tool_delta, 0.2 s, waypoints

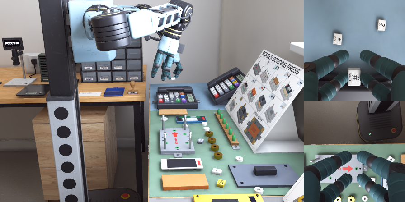R 20 269 1060, -31 95 0, 0 0 100, 6, tips 19 -11 131, 19 11 131, -19 11 131, -19 -11 131. L 97 397 1562, 9 94 32, 99 -11 6, 14, tips 19 15 131, 19 -15 131, -19 -16 132, -19 16 131. Base. Camera 501, -1 33 95, 100 2 0

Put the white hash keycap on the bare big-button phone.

R500500500500500500501t500501500i500500500m500500500r500500500 L433465474494499501499t500500500i500499500m500505498r500495499
